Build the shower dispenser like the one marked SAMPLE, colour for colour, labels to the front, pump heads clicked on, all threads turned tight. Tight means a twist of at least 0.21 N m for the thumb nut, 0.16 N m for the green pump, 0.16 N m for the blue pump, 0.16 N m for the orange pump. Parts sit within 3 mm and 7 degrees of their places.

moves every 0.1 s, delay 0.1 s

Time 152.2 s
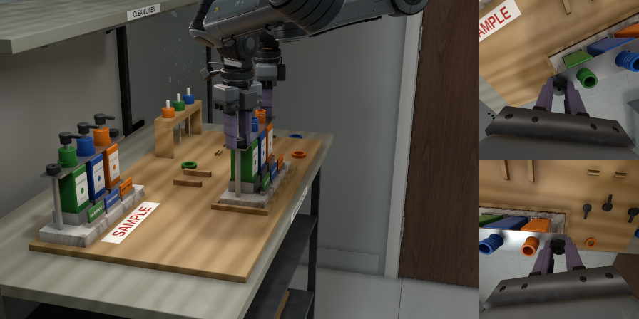C520 R516608620500600500506500600025e595536623 L499608563500600500581500559025e526523495

hold
hold
R500500500500500500510 L499500500500500500510
hold
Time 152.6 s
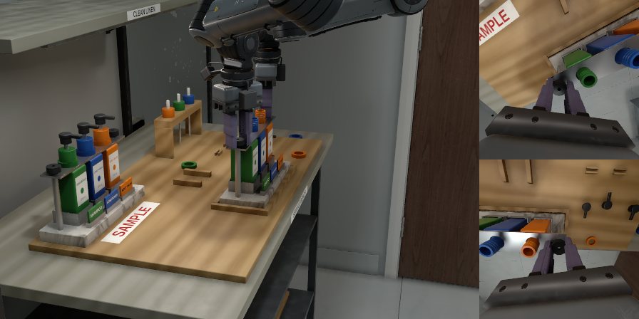C520 R516608620500600500507500600025e595536622 L499608563500600500582500558025e526523495

hold
hold
hold
L501500500
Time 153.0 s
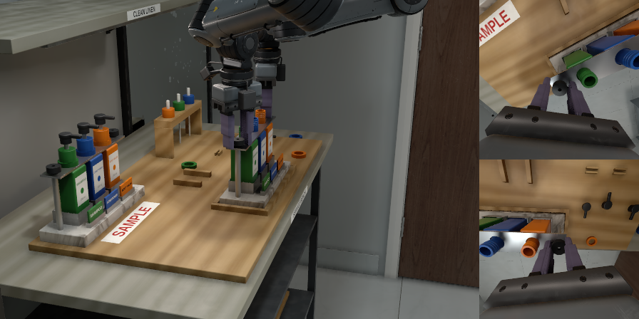C520 R516608620500600500507500600025e595536622 L499608563500600500582500558035e526523495

hold
hold
hold
hold
